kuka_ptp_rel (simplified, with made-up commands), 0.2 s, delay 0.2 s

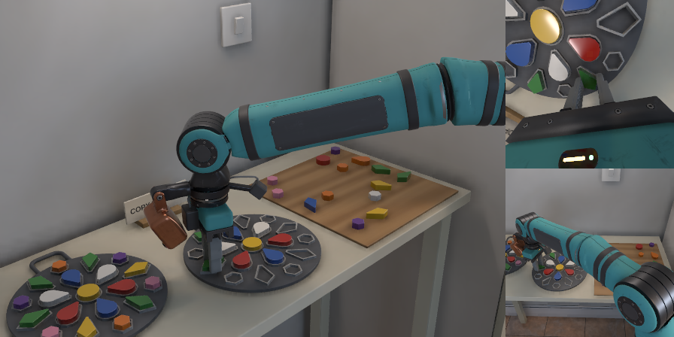R joints -44 20 83 0 77 -25, 637 548 26, 0 0 -100, -93 36 0, 25. Camera -45 1062 597, 67 -61 -42, -68 -74 -2

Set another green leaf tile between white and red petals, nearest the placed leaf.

GRIP(39.8)
